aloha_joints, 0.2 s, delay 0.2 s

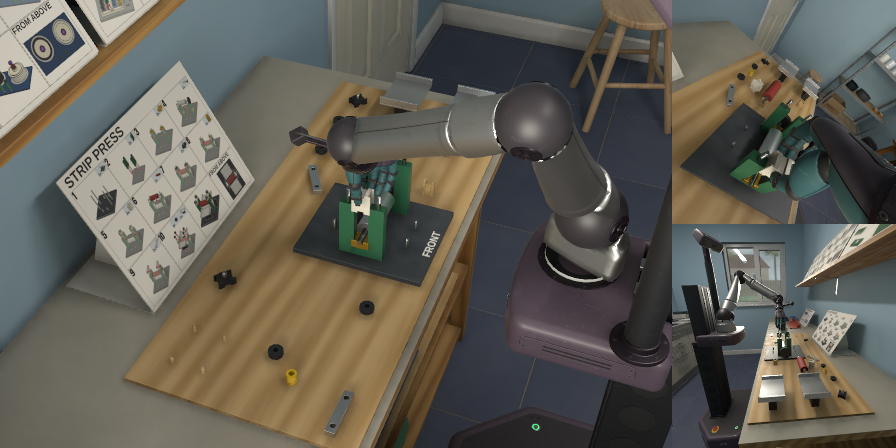R joints -65 37 -66 109 -8 54 98, 463 -22 173, 3 -4 -100, 3 -100 4, 23, tips 15 27 124, 21 65 125, 5 65 126, -12 59 122, -27 60 109. Torso joints 654. Base. Camera 15 1202 1237, 28 -70 -66, -93 -38 0
[-1.135, 0.645, -1.149, 1.909, -0.131, 0.947, 1.702, 0.24, 0.015, 0.027, 0.124, 0.021, 0.065, 0.125, 0.005, 0.065, 0.126, -0.012, 0.059, 0.122, -0.027, 0.060, 0.109, 0.654, 0.000, 0.000, 0.000]

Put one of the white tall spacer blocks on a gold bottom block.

[-1.083, 0.728, -1.078, 1.943, -0.080, 0.849, 1.726, 0.09, 0.016, 0.034, 0.123, 0.021, 0.061, 0.125, 0.004, 0.062, 0.125, -0.012, 0.059, 0.122, -0.027, 0.060, 0.109, 0.654, 0.000, 0.000, 0.000]
